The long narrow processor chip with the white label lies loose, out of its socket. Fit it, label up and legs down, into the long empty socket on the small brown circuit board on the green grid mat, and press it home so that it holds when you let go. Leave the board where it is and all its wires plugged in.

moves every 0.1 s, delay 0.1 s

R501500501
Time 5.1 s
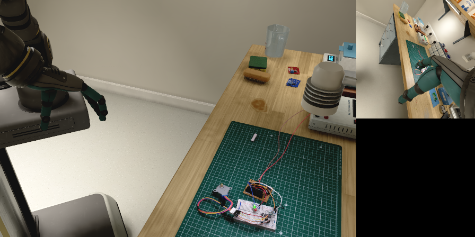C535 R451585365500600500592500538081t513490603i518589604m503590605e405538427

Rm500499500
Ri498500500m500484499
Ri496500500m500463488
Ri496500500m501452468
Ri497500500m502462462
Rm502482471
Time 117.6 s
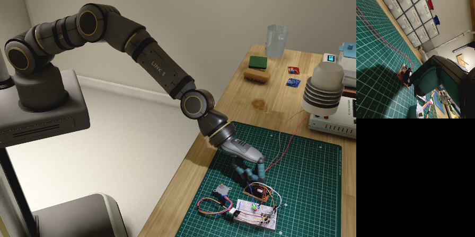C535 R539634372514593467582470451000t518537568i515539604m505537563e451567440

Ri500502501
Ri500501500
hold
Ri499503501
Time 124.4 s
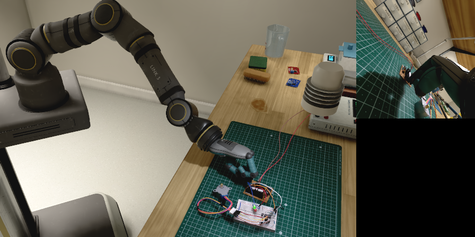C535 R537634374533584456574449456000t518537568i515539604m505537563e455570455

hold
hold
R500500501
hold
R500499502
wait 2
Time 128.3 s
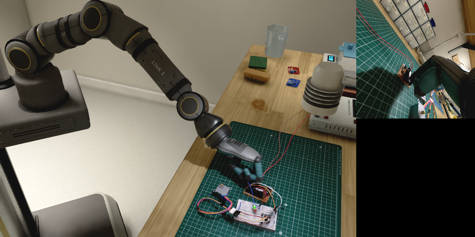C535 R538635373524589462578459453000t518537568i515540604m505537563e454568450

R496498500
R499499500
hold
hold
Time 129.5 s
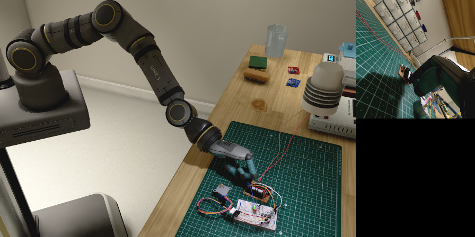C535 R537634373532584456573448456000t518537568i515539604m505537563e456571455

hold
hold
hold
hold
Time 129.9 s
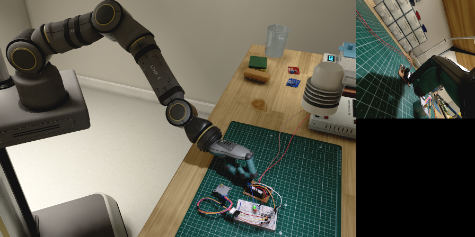C535 R537634373532584456573448456000t518537568i515539604m505537563e456571456

R500500500
hold
R500500499
R499500499
hold
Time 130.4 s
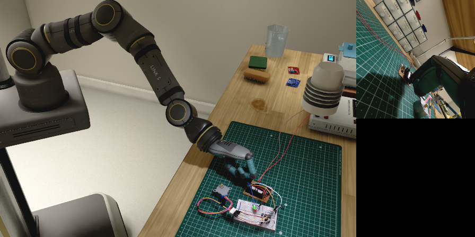C535 R537634373532584456573448456000t518537568i515539604m505537563e456571455

R499500499
hold
hold
hold
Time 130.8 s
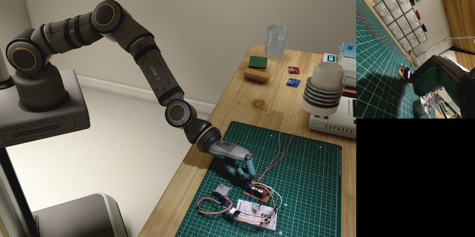C535 R536635373532584456573448456000t518537568i515539604m505537563e455571455

R500499500
hold
hold
hold
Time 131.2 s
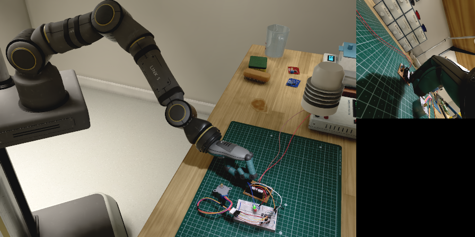C535 R536634373532584456573448456000t518537568i515539604m505537563e455571455

hold
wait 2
R500499500
hold
R500498500
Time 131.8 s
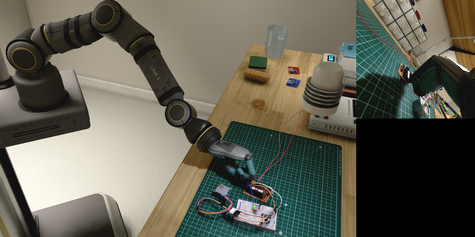C535 R536634373532584456573448456000t518537568i515539604m505537563e455571455

R500498500
R500498500501500501500
R503498500504500505500
R506499500507499510500
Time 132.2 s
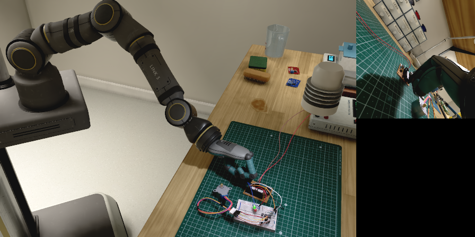C535 R536634373531585457574450455000t518537568i515539604m505537563e455570454

R509498499508499514500
R510497497509499515500
R508496496507500513500
R505496496505500509500
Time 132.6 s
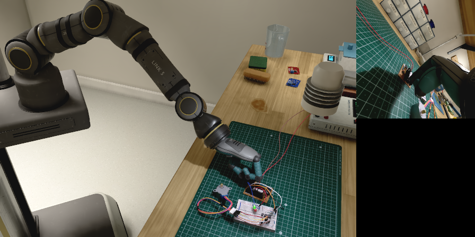C535 R539634372518592465581466452000t518537568i515539604m505537563e451566442

R502498498503500505500
hold
hold
hold
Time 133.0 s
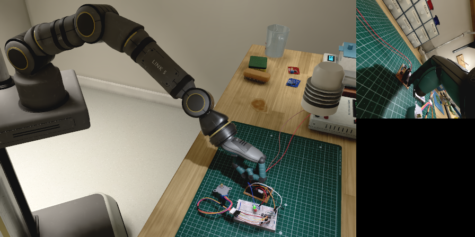C535 R539634372514594468582471451000t518537568i515539604m505537563e450567438

hold
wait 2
R499502504497500495500
R497502507493500489500
R495503510490500484500
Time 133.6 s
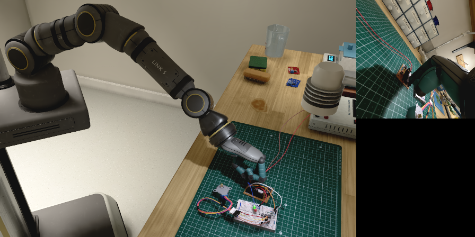C535 R539634372518592465581467452000t518537568i515539604m505537563e451567442

R495500509489500482500
R497498506492500486500
hold
R500498501
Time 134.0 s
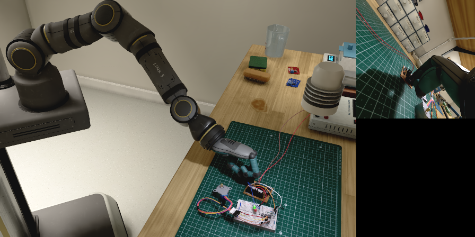C535 R538634375532585457574450456000t518537568i515540604m505537563e456572456

hold
R500501501
hold
R499501500
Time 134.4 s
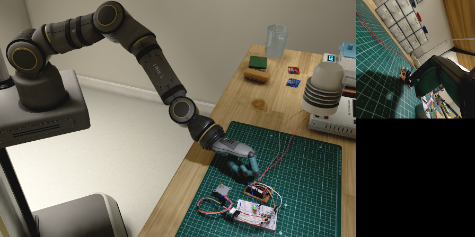C535 R538634375533584457574449456000t518537568i515539604m505537563e456572457

hold
hold
hold
hold
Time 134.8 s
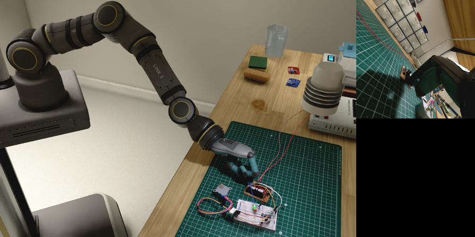C535 R538634375533584457574449456000t518537568i515539604m505537563e456572457

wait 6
R500499500
R500498500
R500497499
R500497499500500501500
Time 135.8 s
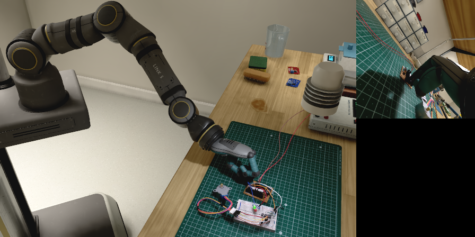C535 R538634375533584457574449456000t518537568i515539604m505537563e456572457

R501499497503497505500
R502500496506495510500
R503500494507492513500
R504498494507490514500
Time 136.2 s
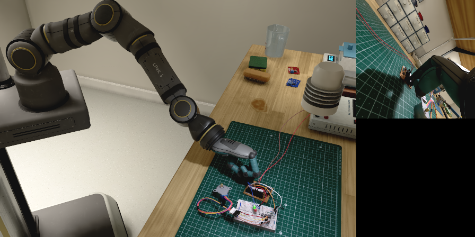C535 R538635374528588461578456456000t518537568i515539604m505537563e453567448

R504495493505490511500
R504495493503493508500
R503496494502495504500i500502501
hold
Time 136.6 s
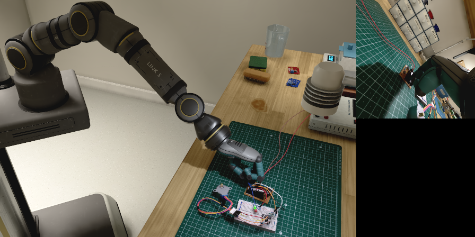C535 R539634372520592468587468462000t518537568i515539604m505537563e446565432

R500499500
hold
hold
hold
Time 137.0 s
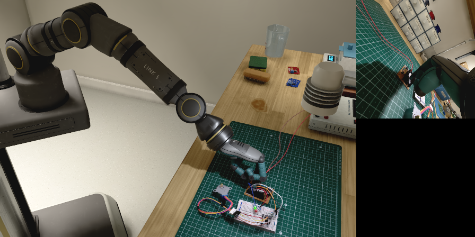C535 R539634372520593469588469463000t518537568i515541605m505537563e445565430

hold
R500498500
R500497500
R500495500
R500495501
R499498502499502498500
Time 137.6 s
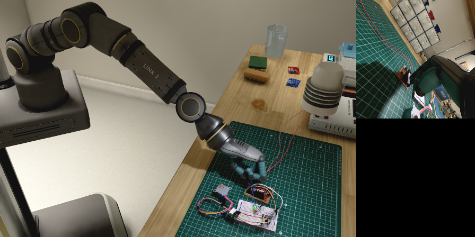C535 R539633372520593469588469463000t518537568i515541605m505537563e444564430

R499499502498503496500
R498501502497504494500
R498499501496505493500
R497499500496505493500e520509541
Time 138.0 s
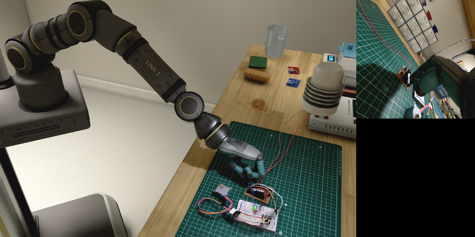C535 R539633372524591466585464461000t518537568i515541605m505537563e448564438

R498497500496505492500
R498498500496505493500
R499497501496505493500
R499498501496505493500
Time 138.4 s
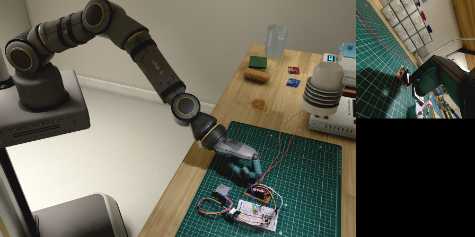C535 R538632372529588461579455458000t518537568i515541605m505537563e453568449

R498499501496505493500
R499501500
R499503499497502497500
R500504499
